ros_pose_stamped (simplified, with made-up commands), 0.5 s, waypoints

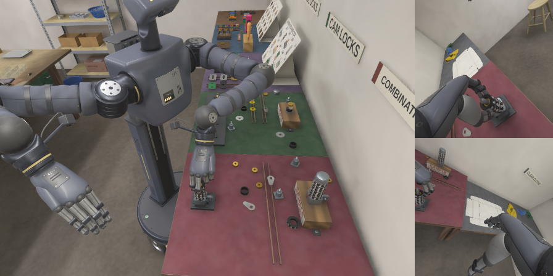R 330 -500 273, 0 0 -100, 100 9 0, 96, tips 15 -12 123, 21 106 124, 4 106 125, -13 107 122, -28 104 102. L 405 -200 110, 0 0 -100, -45 89 0, 32, tips 16 -24 124, 24 -72 125, 7 -71 125, -10 -43 56, -22 -42 51. Camera 759 -568 753, -48 58 -66, 79 60 -5
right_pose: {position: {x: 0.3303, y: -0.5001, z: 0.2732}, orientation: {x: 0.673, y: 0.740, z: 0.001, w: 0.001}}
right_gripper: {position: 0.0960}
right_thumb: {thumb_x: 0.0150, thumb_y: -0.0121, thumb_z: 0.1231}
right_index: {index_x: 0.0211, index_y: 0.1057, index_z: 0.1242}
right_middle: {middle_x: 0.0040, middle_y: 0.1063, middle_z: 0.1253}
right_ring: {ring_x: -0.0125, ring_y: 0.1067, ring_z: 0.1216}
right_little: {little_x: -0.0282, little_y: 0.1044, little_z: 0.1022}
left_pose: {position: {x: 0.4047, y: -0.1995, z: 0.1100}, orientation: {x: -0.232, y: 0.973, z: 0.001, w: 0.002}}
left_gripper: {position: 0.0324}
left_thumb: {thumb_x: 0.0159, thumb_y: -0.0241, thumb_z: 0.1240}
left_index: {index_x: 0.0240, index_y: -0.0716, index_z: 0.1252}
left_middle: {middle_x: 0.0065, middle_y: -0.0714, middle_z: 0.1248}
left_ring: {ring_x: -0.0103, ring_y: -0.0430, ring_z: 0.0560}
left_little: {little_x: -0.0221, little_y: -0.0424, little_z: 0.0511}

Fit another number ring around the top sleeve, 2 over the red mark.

right_thumb: {thumb_x: 0.0149, thumb_y: -0.0120, thumb_z: 0.1231}
right_ring: {ring_x: -0.0126, ring_y: 0.1067, ring_z: 0.1216}
left_pose: {position: {x: 0.4048, y: -0.1994, z: 0.1057}, orientation: {x: -0.232, y: 0.973, z: 0.001, w: 0.002}}
left_gripper: {position: 0.0173}
left_thumb: {thumb_x: 0.0160, thumb_y: -0.0301, thumb_z: 0.1230}
left_index: {index_x: 0.0232, index_y: -0.0683, index_z: 0.1248}
left_middle: {middle_x: 0.0065, middle_y: -0.0680, middle_z: 0.1239}
left_ring: {ring_x: -0.0107, ring_y: -0.0426, ring_z: 0.0556}
left_little: {little_x: -0.0216, little_y: -0.0418, little_z: 0.0514}
